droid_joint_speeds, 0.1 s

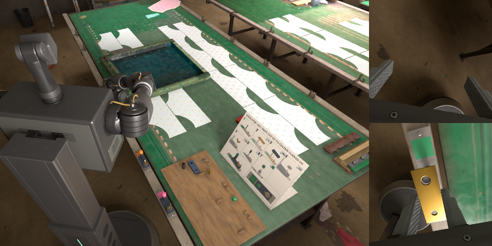R joints 75 -6 -107 59 -70 -5 -61, 528 4 858, -1 0 -100, 60 -80 -1, 33. L joints 56 79 -99 117 -17 -26 -71, 429 427 894, 50 -18 -85, 0 -98 20, 110. Torso joints 848. Base. Camera -552 -537 1960, 71 11 -70, 15 -99 -1

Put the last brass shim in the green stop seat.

[-0.03, -0.01, -0.02, -0.04, 0.03, 0.00, -0.03, 0.78, 0.00, 0.00, 0.00, 0.00, 0.00, 0.00, 0.00, 0.00, 0.000, 0.000, 0.000, 0.00]
